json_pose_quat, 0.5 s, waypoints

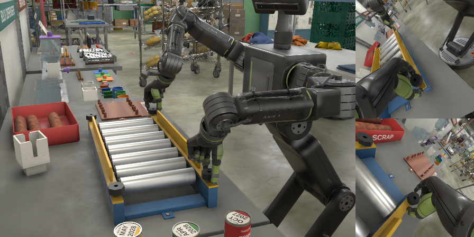R 464 -164 1023, -1 0 -100, 33 -94 0, 33, tips 15 14 124, 15 80 125, 6 44 70, -10 41 62, -22 40 56. L 462 396 1024, 0 1 -100, 9 100 1, 32, tips 15 -14 124, 15 -80 125, 7 -43 70, -10 -40 61, -22 -40 56. Base. Camera 803 1180 1457, -29 -90 -32, -95 31 0
{"right": {"position": [0.464, -0.164, 1.023], "rotation": [0.001, 0.986, 0.168, -0.003], "gripper": 0.033, "thumb": [0.015, 0.014, 0.124], "index": [0.015, 0.080, 0.125], "middle": [0.006, 0.044, 0.070], "ring": [-0.010, 0.041, 0.062], "little": [-0.022, 0.040, 0.056]}, "left": {"position": [0.462, 0.396, 1.024], "rotation": [0.001, 0.043, 0.999, 0.005], "gripper": 0.032, "thumb": [0.015, -0.014, 0.124], "index": [0.015, -0.080, 0.125], "middle": [0.007, -0.043, 0.070], "ring": [-0.010, -0.040, 0.061], "little": [-0.022, -0.040, 0.056]}, "base": [0.000, 0.000, 0.000]}

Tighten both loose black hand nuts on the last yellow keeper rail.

{"right": {"rotation": [-0.004, 0.792, 0.611, -0.005], "gripper": 0.031, "thumb": [0.015, 0.015, 0.124], "index": [0.015, 0.079, 0.126], "middle": [0.006, 0.043, 0.074], "ring": [-0.010, 0.041, 0.065], "little": [-0.021, 0.039, 0.059]}, "left": {"position": [0.462, 0.395, 1.024], "rotation": [0.003, -0.432, 0.902, 0.001], "gripper": 0.031, "thumb": [0.015, -0.015, 0.124], "index": [0.015, -0.079, 0.125], "middle": [0.006, -0.044, 0.074], "ring": [-0.010, -0.040, 0.066], "little": [-0.021, -0.040, 0.059]}}
